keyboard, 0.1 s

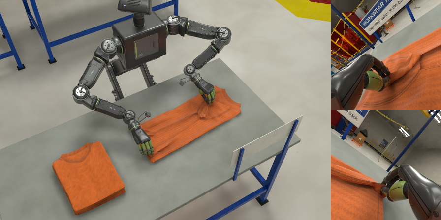R -104 1682 1112, 30 81 -51, 40 -59 -70, 0, tips 17 45 122, 21 59 126, 4 54 124, -13 51 122, -27 53 109. L 237 1675 1466, 25 94 -23, -70 34 63, 0, tips 17 -45 122, 22 -58 126, 4 -55 125, -13 -51 122, -27 -53 109. Base. Camera 1721, -1 77 64, 100 1 0

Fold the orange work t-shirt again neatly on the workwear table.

R> a1 f1 w2 k1 L> a4 f2 w2 q1
